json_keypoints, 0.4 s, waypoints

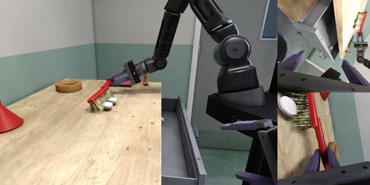R 341 -635 969, 77 -51 -38, 31 -23 92, 21. L 339 -18 925, -27 -83 -48, -5 -49 87, 110. Camera 765 131 1202, -59 -74 -32, -79 62 1
{"right": {"points": [248.3, -573.9, 1015.0, 334.2, -630.8, 950.1, 347.0, -640.2, 988.4]}, "left": {"points": [371.5, 82.3, 982.8, 336.2, -49.5, 981.7, 342.4, 13.9, 868.4]}}

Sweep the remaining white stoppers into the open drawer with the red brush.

{"right": {"points": [230.3, -578.7, 1016.9, 329.9, -606.9, 955.4, 337.9, -610.6, 973.4]}, "left": {"points": [371.1, 83.2, 982.9, 335.8, -48.6, 981.8, 342.1, 14.8, 868.4]}}
